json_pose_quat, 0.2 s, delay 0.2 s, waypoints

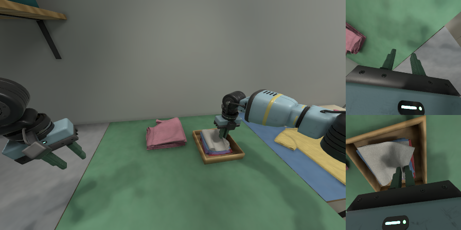R 636 -314 69, -1 -1 -100, 6 -100 1, 10. L 459 267 202, 11 -9 -99, -48 87 -13, 40. Base. Head -6 34. Camera 223 -9 503, 82 -8 -56, -10 -100 0
{"right": {"position": [0.636, -0.314, 0.069], "rotation": [0.005, 1.000, 0.029, -0.005], "gripper": 0.010}, "left": {"position": [0.459, 0.267, 0.202], "rotation": [0.040, -0.252, 0.965, -0.057], "gripper": 0.040}, "base": [0.000, 0.000, 0.000], "head": [-0.098, 0.599]}

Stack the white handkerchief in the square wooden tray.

{"right": {"position": [0.636, -0.315, 0.069], "rotation": [0.010, 0.999, 0.033, -0.002], "gripper": 0.020}, "left": {"position": [0.458, 0.267, 0.202]}, "base": [0.000, -0.001, 0.000]}
